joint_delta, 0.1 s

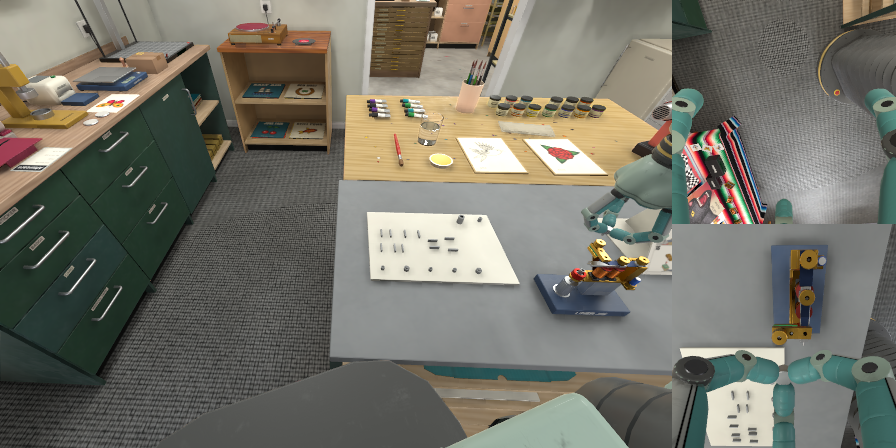R joints 120 99 -101 101 142 -139 -74, 287 -604 187, 1 0 -100, -63 77 -1, 10, tips 0 -13 132, 11 6 132, -11 6 132. L joints 3 135 5 100 -79 109 -115, 335 442 398, 0 0 -100, 0 -100 0, 142, tips 0 82 147, 71 -41 147, -71 -41 147. Torso joints 408. Base. Head -18 45. Camera 100 -26 565, 67 -22 -71, -31 -95 0

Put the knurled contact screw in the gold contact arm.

R500543505523505478442490t500503498i496497497m504498497 L498500501499500499500500 B500500500 E501500
